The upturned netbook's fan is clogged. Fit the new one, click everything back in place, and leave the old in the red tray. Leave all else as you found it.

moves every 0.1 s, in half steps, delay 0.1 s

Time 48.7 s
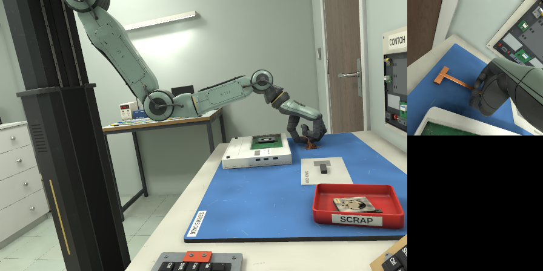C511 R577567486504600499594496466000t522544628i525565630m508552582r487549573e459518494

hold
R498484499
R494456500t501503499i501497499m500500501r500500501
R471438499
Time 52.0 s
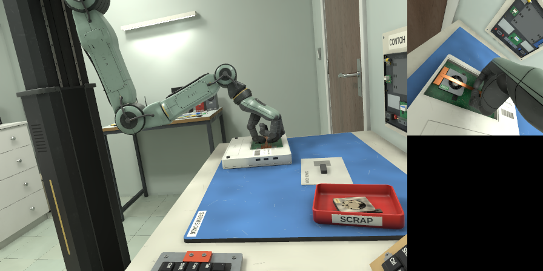C511 R542562486492600501593507464000t522544629i525565631m508553583r486549573e434525494

Rt501502499i500499500
Rt500501500i500501500
Rt500499500
Ri500501500
Rt500498500i500501500
Rt500498500i500502500
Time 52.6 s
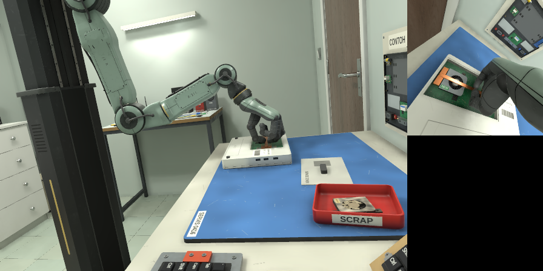C511 R543562486492600501593507464000t522543629i525566631m508553583r486549573e434525495

Rt500494500i499505500
Rt500494500
Rt500497500i499504500m500500502r500500502
Rt501501500m500500503r500499504
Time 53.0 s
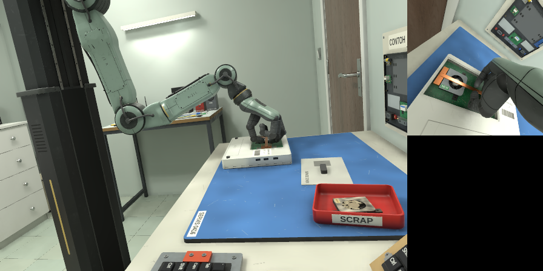C511 R542562486492600501593507464005t522538629i524571631m508553583r486549574e434525495

Rt500503500r500499505
Rm500500503
Rr500500502
Rm500500503
Rr500500501
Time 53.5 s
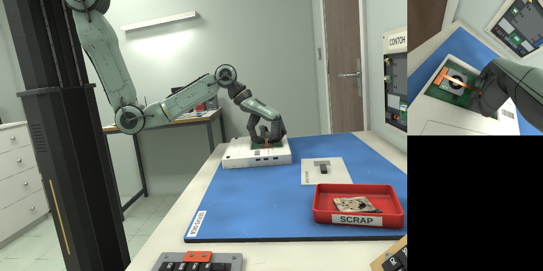C511 R543562486492600501593507464003t522540629i524572631m508553588r487548579e434525495

R499498497
R498492493
R495490482499496496500m500500501
R493492464500490487500
R489496456500490487500
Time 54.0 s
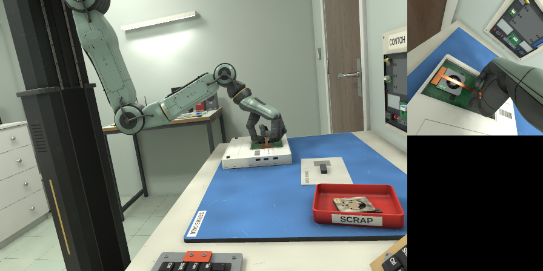C511 R542560484494600501594506466003t522540629i524572631m508553589r487548580e433525494

R490498461498494493500
R494504473499498497500
R499508489
R501506498
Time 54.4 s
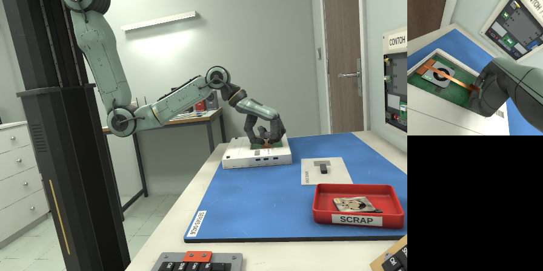C511 R540560476500600500596500470003t522540629i524572631m508553590r487548580e428526493

hold
hold
R500512500
R500522500
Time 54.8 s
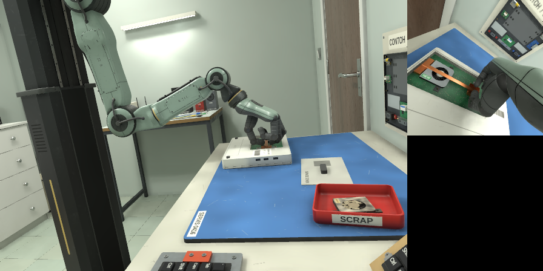C511 R541561476500600500596500470003t522540629i524572630m508553590r487548580e428526493

R499528502
R499536502t501500501
R499540502t501503500i500498500m500500498r500500498
R497542501t502507499i501495499m500499496r500500496
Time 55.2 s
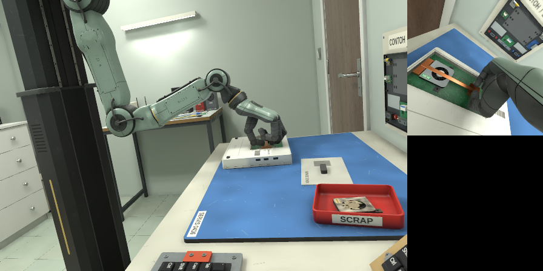C511 R541562476502600500595498470003t522540627i524571628m508553590r487548580e428526493

R497542501t502509499i501494499
Rm500500496r500500496
Rm500500496r500500497
Rm500500496r500500497
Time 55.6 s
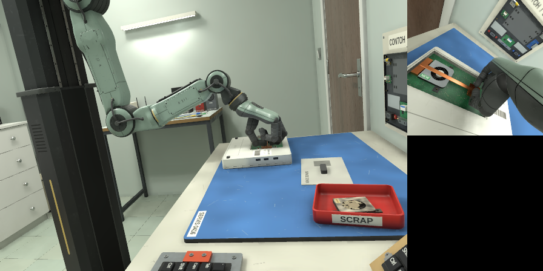C511 R541562475502600500595498470000t523545624i525568626m508552585r487548575e428526493

R492534504t500502502r500500497
R492510504t500498503i500500503m500500501r500501500
R492480504t500493504i499505504m500499504r500500505
R498442499t499489504i498508504m500500507r500499507
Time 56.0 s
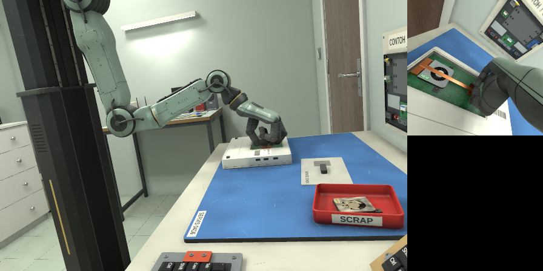C511 R541562476500600500595500470000t523546626i525569627m508552583r487549573e428526493

R506414487t499491502m499501506r500500506
R521438454i499504501r500500503
R539478420
R548498404
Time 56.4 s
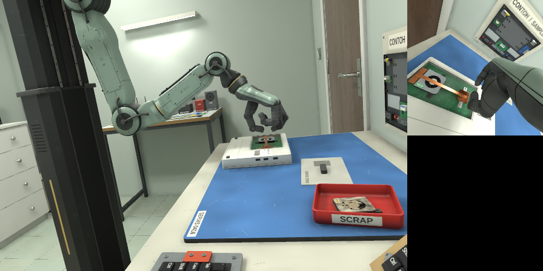C511 R544548469500600500596500470009t522536628i523576630m508552589r487548580e438524490

R546500403
R543500405
R543500405
R545504405
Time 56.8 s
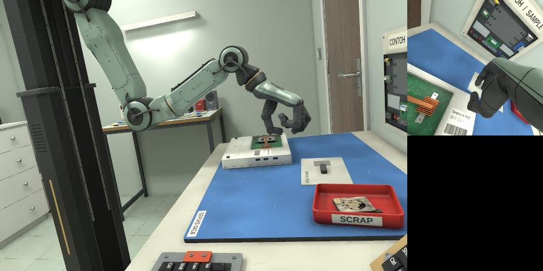C511 R554549448499600501596501471010t522536628i523577631m507553589r487548580e451520481

R547514408
R542528415
R534540427499498497500
R521540454
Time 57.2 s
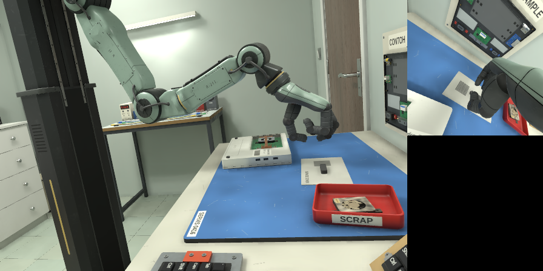C511 R562552430499600501596501471010t522536628i523577631m507553589r487548580e459515473

R508534482
R503522497
R500512500
hold
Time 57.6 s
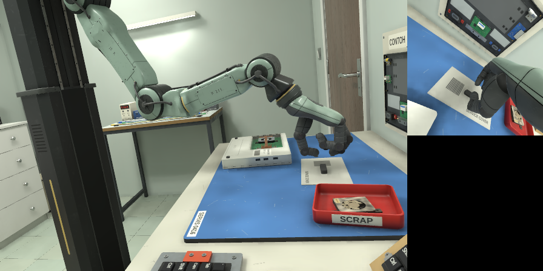C511 R565559423500600500596500472010t522536628i523577631m507553589r487548580e461513470

R500502500
hold
hold
R498514499500512500500
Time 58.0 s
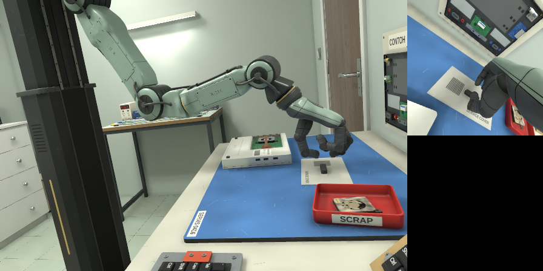C511 R565560423500600500596500471010t522536628i523577631m507553589r487548580e461513470

R497526497500522500500
R498528499500516500500
R500522500
R500516500
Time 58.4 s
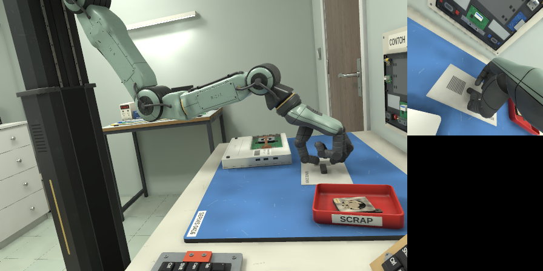C511 R565565423500600501592500461010t522536628i523577631m507553589r487548580e460514471

R500508500
hold
hold
Rt500501500i500498500
Rt501504500i501495500
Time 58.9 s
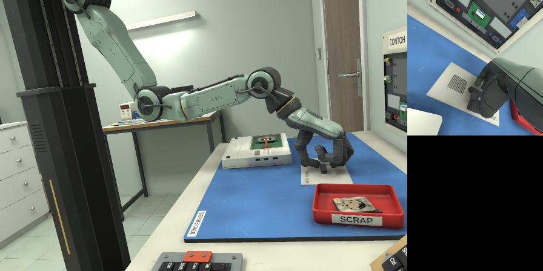C511 R565566423500600500592500461009t522536628i523576631m507553589r487548580e460514471

hold
Ri500495500
Rt500502500i500495500
Ri501495500
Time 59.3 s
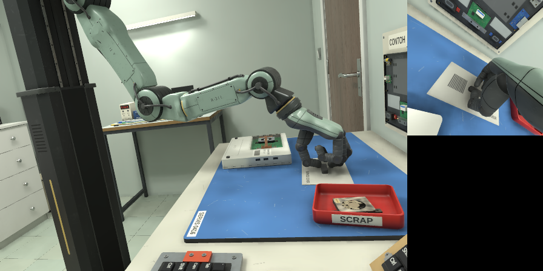C511 R565566423500600500592500461002t523540628i524570631m507553589r487548580e460514471

Rt500498500i501495500
Rt500499500i500499499
Rt500503499i500497498m500500499r500500499
Rm501500497r500500497
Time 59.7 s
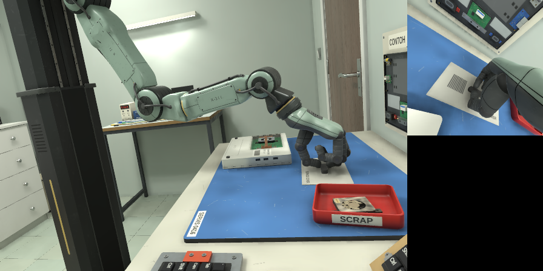C511 R565566423500600500592500461002t523539628i525568631m507553589r487548580e460514471

Rt500504499i500496499m501500496r500500496
Rt500505499i501496498m500500496
Rt500506498i501495497m500500496r500501497
Ri501494497m500500496r500501497
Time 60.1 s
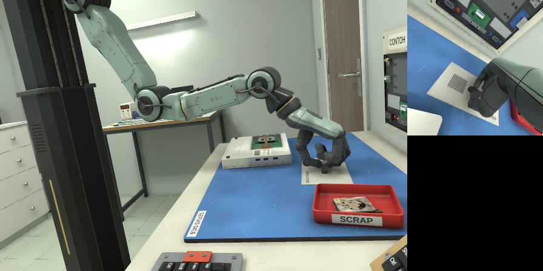C511 R565566423500600500592500461001t522540629i525568631m508553584r487549575e460514471

R500502500
R500498500t500507497i501493496m500500497r500501497
R500474500
R499448504t501509496i502491495m500501497r500501497
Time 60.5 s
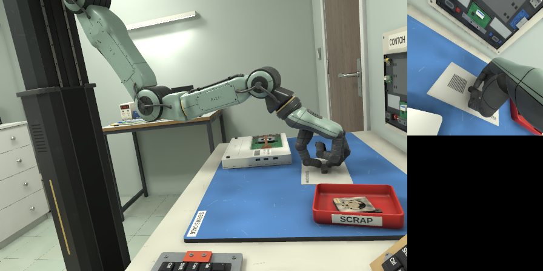C511 R565564423500600500592500461001t522540629i524568631m508553580r487550572e460514471

R491434529
R479438558499498502500t501510496i502490495m500501498r500501498
R473460584499496502500
R469484597500496500500
